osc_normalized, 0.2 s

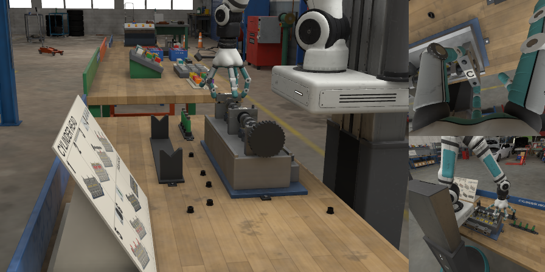R 257 -286 182, -1 0 -100, -95 -31 1, 89, tips 0 -48 147, 113 -36 129, 34 47 147, -30 42 147, -113 -37 129. Base. Camera 602 1272 466, -16 -95 -26, -99 17 1

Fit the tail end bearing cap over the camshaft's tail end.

[0.004, -0.001, -0.031, 0.000, 0.000, 0.000, 0.06, 0.000, 0.000, 0.000, 0.000, 0.000, 0.000, 0.000, 0.000, 0.000, 0.000, 0.000, 0.000, 0.000, 0.000, 0.000, 0.000, 0.000, 0.000]
